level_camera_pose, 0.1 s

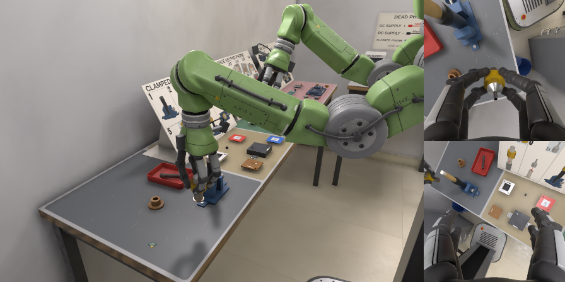R 149 261 883, -42 89 -19, 0 21 98, 126, tips 18 -74 147, 18 74 147, -18 74 147, -18 -74 147. L -40 370 563, -1 100 0, 63 1 -78, 13, tips 19 14 147, 18 -15 146, -18 -15 146, -18 14 146. Base. Camera 492, -1 42 91, 100 3 0
R537565471458589481500521598126t500500500i500500500m500500500r500500500 L490593391499600500563501422013t500500500i500500500m500500500r500500500 B500500500

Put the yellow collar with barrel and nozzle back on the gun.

L492583399500600500573500432000t499491497i500512495m500512495r500489495
